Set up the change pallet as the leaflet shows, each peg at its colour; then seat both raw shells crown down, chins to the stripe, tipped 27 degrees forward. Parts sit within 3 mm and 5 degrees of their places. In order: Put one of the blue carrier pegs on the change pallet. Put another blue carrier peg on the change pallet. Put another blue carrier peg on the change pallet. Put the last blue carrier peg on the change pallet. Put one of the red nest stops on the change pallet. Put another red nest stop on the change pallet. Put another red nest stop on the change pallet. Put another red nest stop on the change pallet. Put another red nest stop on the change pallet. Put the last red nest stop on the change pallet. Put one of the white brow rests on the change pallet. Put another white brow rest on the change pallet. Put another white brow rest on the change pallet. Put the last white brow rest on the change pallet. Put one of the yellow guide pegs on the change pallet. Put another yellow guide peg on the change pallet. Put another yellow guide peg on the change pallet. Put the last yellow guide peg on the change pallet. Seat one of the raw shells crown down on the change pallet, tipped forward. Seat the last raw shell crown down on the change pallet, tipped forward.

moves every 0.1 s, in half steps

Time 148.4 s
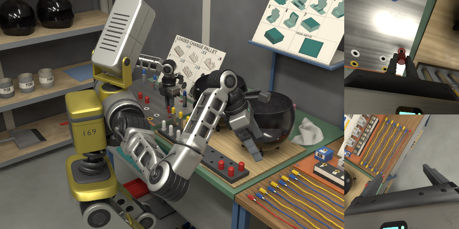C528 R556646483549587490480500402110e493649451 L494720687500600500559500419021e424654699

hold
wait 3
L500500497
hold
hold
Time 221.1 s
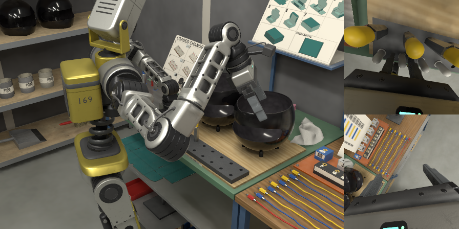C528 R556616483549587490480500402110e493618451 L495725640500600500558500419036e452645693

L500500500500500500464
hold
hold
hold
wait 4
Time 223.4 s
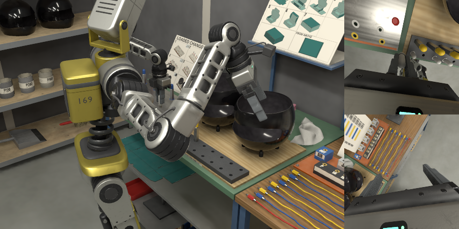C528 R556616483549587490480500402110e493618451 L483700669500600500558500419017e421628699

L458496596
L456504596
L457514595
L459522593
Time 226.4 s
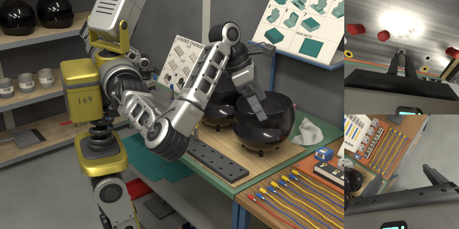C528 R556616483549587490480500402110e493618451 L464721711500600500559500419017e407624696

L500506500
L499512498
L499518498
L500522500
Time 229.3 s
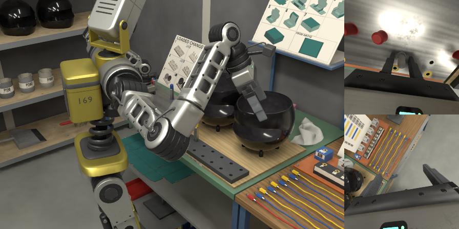C528 R556616483549587490480500402110e493618451 L464728710500600500559500419036e411626697

hold
hold
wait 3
L499476498
L498450497
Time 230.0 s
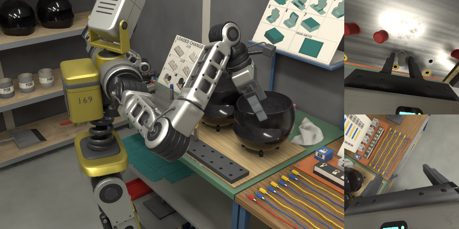C528 R556616483549587490480500402110e493618451 L464724710500600500559500419036e409626697

L496432485
L497428467500498500500e456480486
L507440438500496500500e469488489
L523454413e489496496
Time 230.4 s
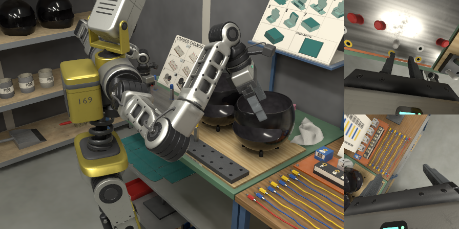C528 R556616483549587490480500402110e493619451 L465711701501600501560500420036e401622694

L538466402500498500500e512504506
L543474400e530512512
L548478399
L551482399
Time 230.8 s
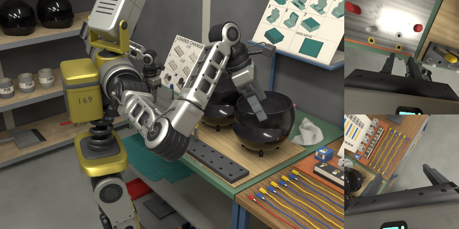C528 R556616483549587490480500402110e493618451 L474705679501600501561501421036e407623696

L551488399
L551494399498502501500
L548508402498504501500e600532511
L542524411e601532502
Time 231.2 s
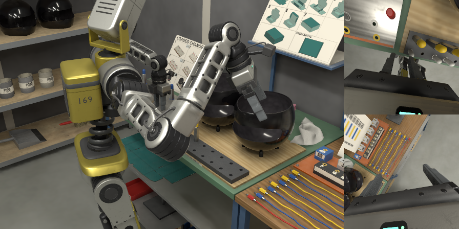C528 R556616483549587490480500402110e493618451 L484705658500600501559501420036e426630699

L529536437e577524498
L513542465498502501500e543522497
L505526486
L500510497
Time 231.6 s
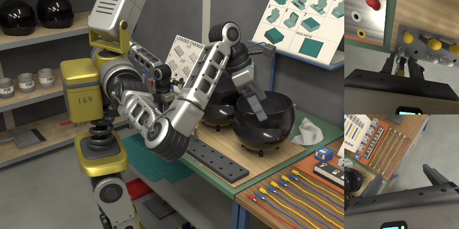C528 R556616483549587490480500402110e493618451 L487712651499600500559501419036e437635698

L501500502499500498500
hold
L500500500
hold
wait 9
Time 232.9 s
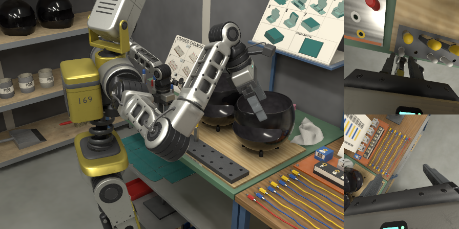C528 R556616483549587490480500402110e493618451 L487712651500600500559500419036e437635698

L498520501
L498540501
L498552501
L500552500
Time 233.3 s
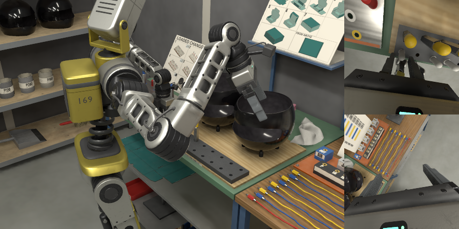C528 R556616483549587490480500402110e493618451 L487717651500600500559500419036e438638698

L500542500
L500526500
L500512500
hold
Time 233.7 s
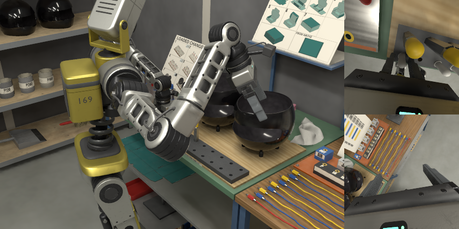C528 R556616483549587490480500402110e493618451 L487725651500600500559500419036e439640697

hold
hold
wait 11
L499500498500500500464
hold
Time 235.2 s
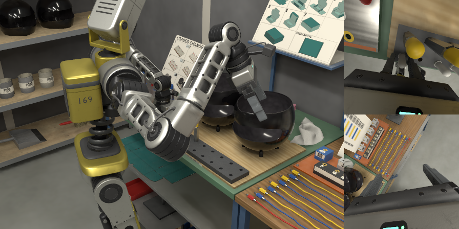C528 R556616483549587490480500402110e493618451 L487725651500600500559500419019e439640697

hold
hold
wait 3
L501474502
L500448503
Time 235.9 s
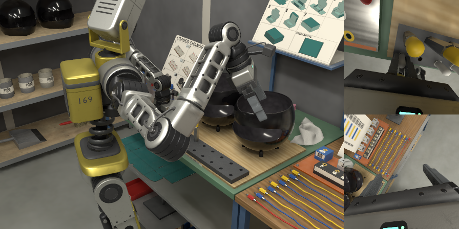C528 R556616483549587490480500402110e493618451 L487723651500600500559500419017e439640697

L493434513
L483436531
L469448557
L459462580
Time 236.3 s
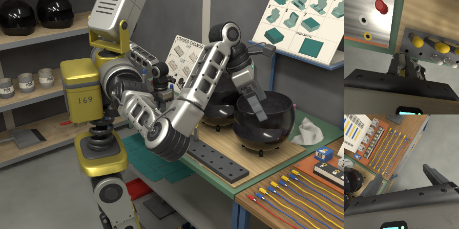C528 R556616483549587490480500402110e493618451 L483710658500600500559500419017e428632699

L452476591
L452486594
L452494594
L450498595
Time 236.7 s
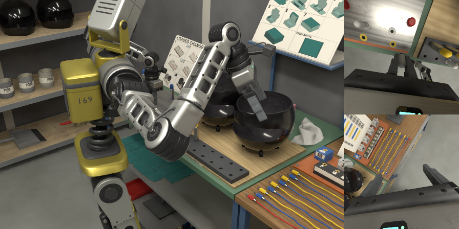C528 R556616483549587490480500402110e493618451 L473706678500600499559500419017e409624696

L450500595
L450500595e450486481
L450502595e461494482
L450504595
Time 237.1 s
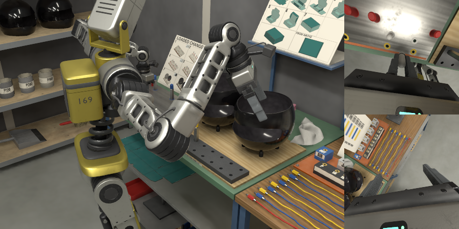C528 R556616483549587490480500402110e493618451 L463707699500600499559499419017e398621692

L450506595
L449508594
L452508594503500500500
L452510594
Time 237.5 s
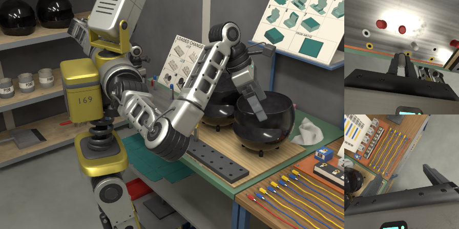C528 R556616483549587490480500402110e493618451 L454708716500600499559499419017e395619691

L452514594
L450520592
L452530588
L459538580
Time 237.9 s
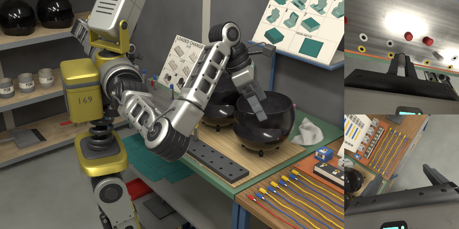C528 R556616483549587490480500402110e493618451 L442713739500600500559500419017e399621693

L472542555
L485540530
L494526512
hold
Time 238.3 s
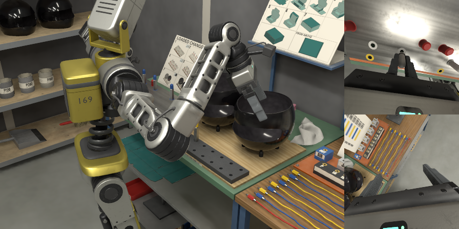C528 R556616483549587490480500402110e493618451 L438720747500600500559500419017e407625696

hold
hold
hold
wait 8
L500508497
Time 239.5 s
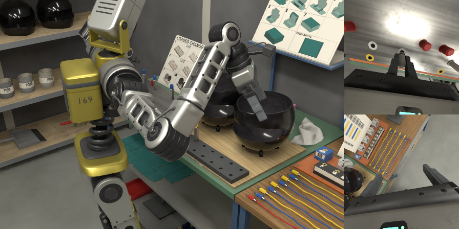C528 R556616483549587490480500402110e493618451 L438720747500600501559500419017e407625696

L500516497
L500520497
L500520500
L500524500
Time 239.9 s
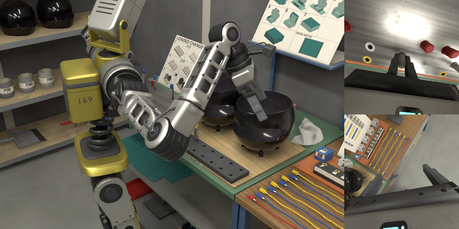C528 R556616483549587490480500402110e493618451 L438725746500600500559500419017e409626696

L500528500
L500518500
hold
hold
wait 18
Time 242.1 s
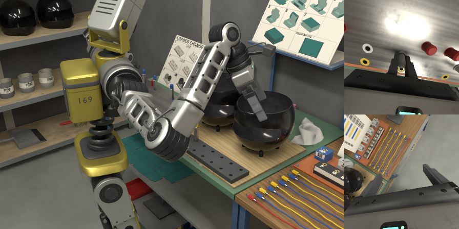C528 R556616483549587490480500402110e493618451 L438727746500600500559500419017e411627697

L499504498500500500519
hold
hold
hold
hold
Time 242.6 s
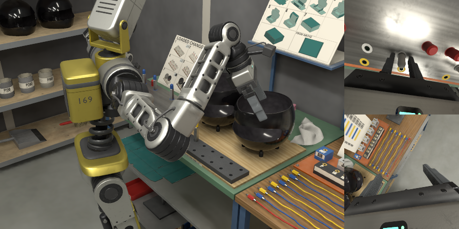C528 R556616483549587490480500402110e493618451 L438728746500600500559500419036e411627697

hold
hold
L503474500
L502446499
L502418493
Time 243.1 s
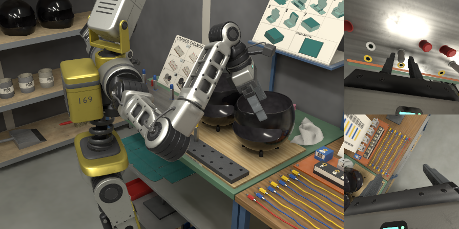C528 R556616483549587490480500402110e493618451 L438720746500600501559500419036e407625696

L508402484
L523406464e442482477
L537422440498500501500
L550446421
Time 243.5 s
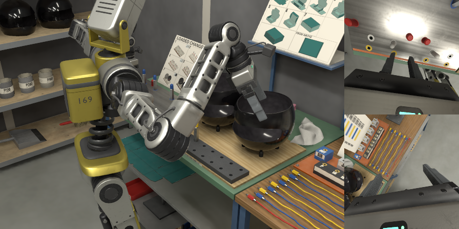C528 R556616483549587490480500402110e493618451 L444702737500600501559501419036e396620691

L555466408
L560482405
L560490402
L560494402
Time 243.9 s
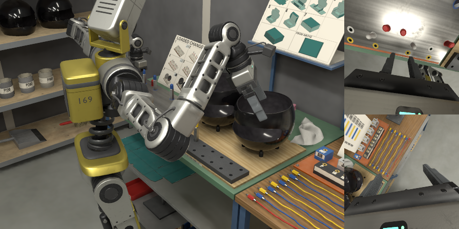C528 R556616483549587490480500402110e493618451 L456698716499600501559501419036e393619690

L560496402
L559498400
L559500400
L560502402
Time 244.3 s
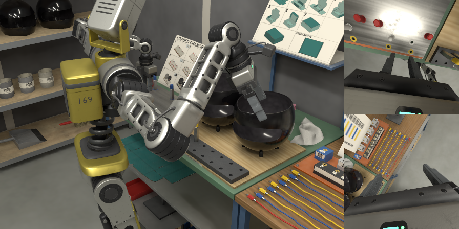C528 R556616483549587490480500402110e493618451 L469697695500600501559501419036e399620693

L559504400
L558504402
L556506400
L556506400
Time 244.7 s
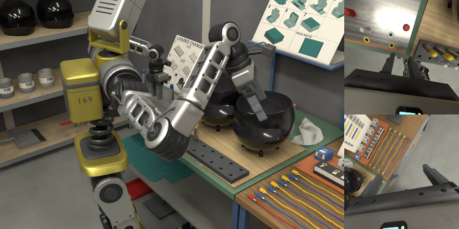C528 R556616483549587490480500402110e493618451 L481698674499600501559501419036e413625698

L556508400e598526515
L556510400e607524507
L555510401e613524498
L552516398
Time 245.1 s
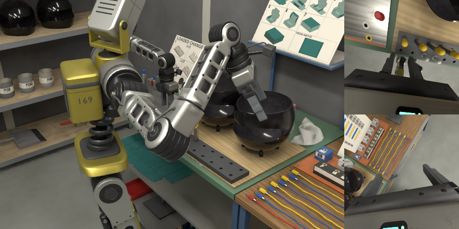C528 R556616483549587490480500402110e493618451 L493700652500600501559501419036e436631699

L552520401
L548528402
L541536410
L527542433
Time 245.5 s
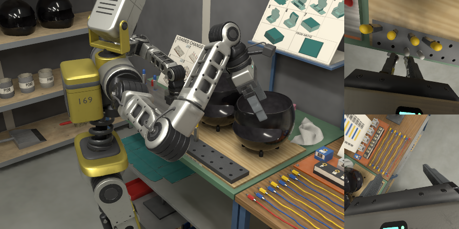C528 R556616483549587490480500402110e493618451 L502707632499600501559501419036e460639691

L513542462
L506528485
hold
hold
hold
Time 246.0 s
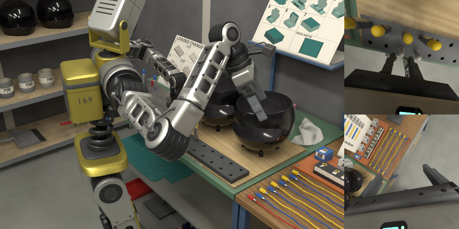C528 R556616483549587490480500402110e493618451 L503712629500600501559501419036e464644688

hold
hold
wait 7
L498520501
L498540501
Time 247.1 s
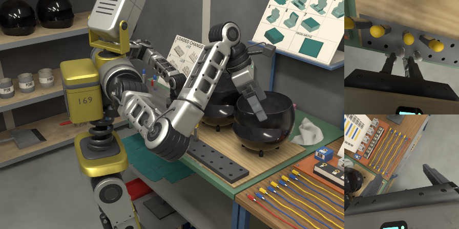C528 R556616483549587490480500402110e493618451 L503715629500600500559501419036e464644688

L498552501
L500552500e501518492
L500540500e501512494
L500526500e500508497
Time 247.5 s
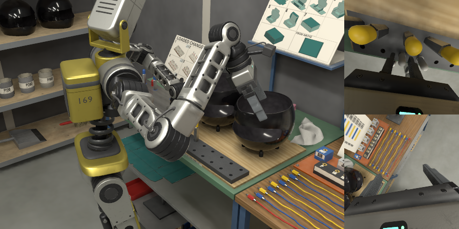C528 R556616483549587490480500402110e493618451 L503724629499600500559501419036e464648686

L500512500
hold
hold
hold
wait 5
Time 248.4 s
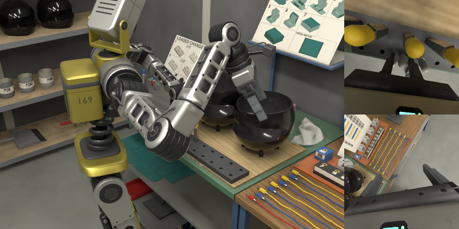C528 R556616483549587490480500402110e493618451 L503725629500600500559500419036e464649686

hold
hold
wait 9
L500500500500500500464
hold
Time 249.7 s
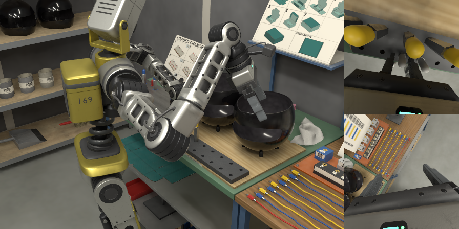C528 R556616483549587490480500402110e493618451 L503725629500600500559500419030e464649686

hold
hold
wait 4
L500474500
L497448502
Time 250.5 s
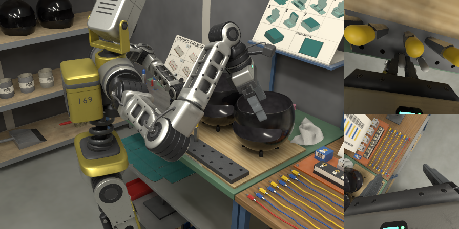C528 R556616483549587490480500402110e493618451 L503723629500600500559501419017e464648686

L485434514
L474434528
L461442551
L453452570500500500500
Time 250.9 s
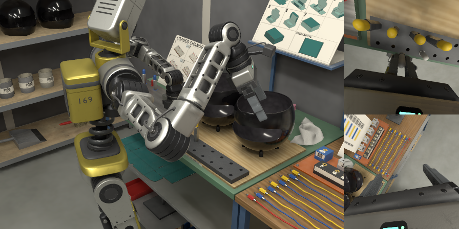C528 R556616483549587490480500402110e493618451 L498710635500600500559500419017e456641693

L449466584
L451478589
L455488591
L459496593
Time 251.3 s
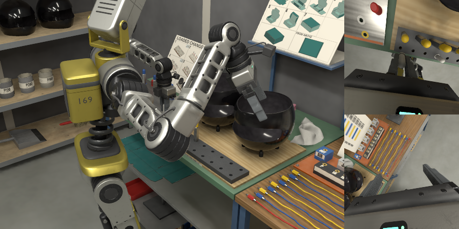C528 R556616483549587490480500402110e493618451 L488704654500600500559500419017e433633699

L461504596
L468512599
L472522598
L476532595
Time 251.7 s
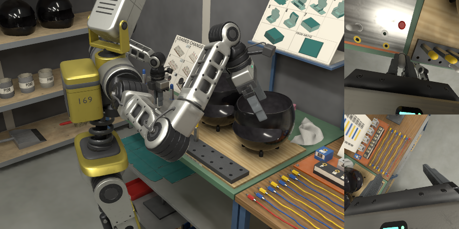C528 R556616483549587490480500402110e493618451 L481706675500600500559500419017e417627698

L479546587
L486554577
L494554551
L497546525
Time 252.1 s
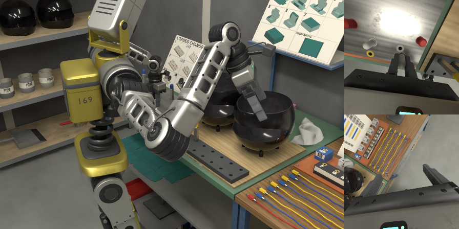C528 R556616483549587490480500402110e493618451 L478717691500600500559500419017e415628698

L499526508
hold
hold
hold
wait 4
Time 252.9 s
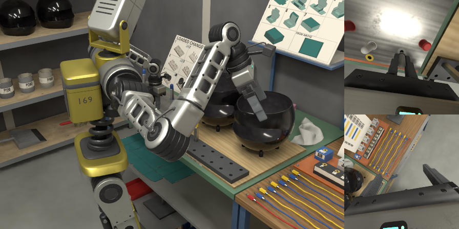C528 R556616483549587490480500402110e493618451 L478720692500600500559500419017e416629698

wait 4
L500508500
L500514500
L500520500
L500522500
